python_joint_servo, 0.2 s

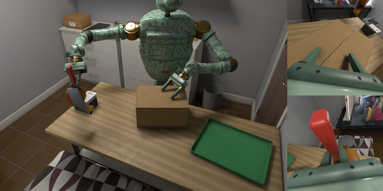R joints 66 84 -54 95 89 -43 29, 585 -515 325, 85 6 -52, 1 -99 -10, 22. L joints 58 36 -70 119 59 -56 36, 465 -11 179, 41 -70 -58, -86 -51 0, 88. Torso joints 343. Base. Camera 1489 -114 919, -80 -3 -60, -2 100 -2
right.servo_j([1.146, 1.462, -0.947, 1.661, 1.556, -0.745, 0.501])
right.gripper.move(0.022)
left.servo_j([1.019, 0.630, -1.222, 2.074, 1.037, -0.981, 0.622])
left.gripper.move(0.088)
torso.move(0.343)
base.move(0.000, 0.000, 0.000)

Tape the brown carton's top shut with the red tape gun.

right.servo_j([1.149, 1.459, -0.945, 1.662, 1.552, -0.750, 0.505])
right.gripper.move(0.000)
left.servo_j([1.030, 0.581, -1.233, 2.019, 1.046, -0.991, 0.622])
base.move(-0.006, 0.011, -0.002)
